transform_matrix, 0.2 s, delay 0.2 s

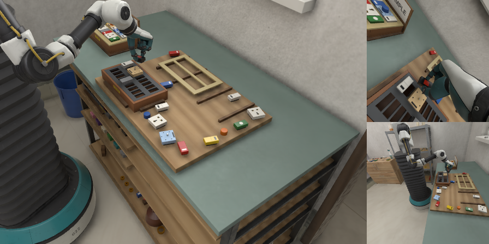R 428 -371 114, -7 -7 -99, 100 -4 -7, 8, tips 15 31 124, 15 63 125, 7 45 63, -10 42 56, -22 41 51. Base. Camera -371 -1087 743, 63 39 -67, 56 -83 4
matrix: 0.035 0.997 -0.074 0.428 0.997 -0.041 -0.072 -0.371 -0.075 -0.072 -0.995 0.114; gripper: 0.008; thumb: 0.015 0.031 0.124; index: 0.015 0.063 0.125; middle: 0.007 0.045 0.063; ring: -0.010 0.042 0.056; little: -0.022 0.041 0.051
base: 0.000 0.000 0.000

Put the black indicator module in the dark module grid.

matrix: -0.470 0.881 -0.055 0.397 0.878 0.460 -0.134 -0.342 -0.093 -0.112 -0.989 0.114; gripper: 0.000; thumb: 0.017 0.049 0.118; index: 0.018 0.045 0.119; ring: -0.011 0.044 0.055; little: -0.021 0.042 0.050
